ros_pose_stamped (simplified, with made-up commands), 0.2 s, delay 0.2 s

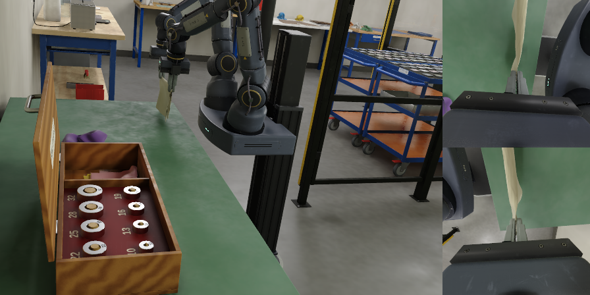R 324 -211 153, 0 0 -100, 100 0 0, 2. L 322 -6 154, 1 -17 -99, -100 0 -1, 2. Base. Camera 693 1693 616, -31 -88 -37, -95 29 12
right_pose: {position: {x: 0.3237, y: -0.2108, z: 0.1535}, orientation: {x: 0.708, y: 0.707, z: 0.000, w: 0.000}}
right_gripper: {position: 0.0023}
left_pose: {position: {x: 0.3224, y: -0.0057, z: 0.1542}, orientation: {x: 0.704, y: -0.705, z: 0.062, w: 0.058}}
left_gripper: {position: 0.0021}
base: {forward: 0.0000, left: 0.0000, turn_left: 0.000}

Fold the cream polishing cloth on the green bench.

right_pose: {position: {x: 0.3243, y: -0.2102, z: 0.1539}, orientation: {x: 0.707, y: 0.707, z: -0.001, w: 0.001}}
right_gripper: {position: 0.0000}
left_pose: {position: {x: 0.3226, y: -0.0046, z: 0.1541}, orientation: {x: 0.704, y: -0.705, z: 0.062, w: 0.059}}
left_gripper: {position: 0.0000}
base: {forward: -0.0038, left: 0.0944, turn_left: 0.001}
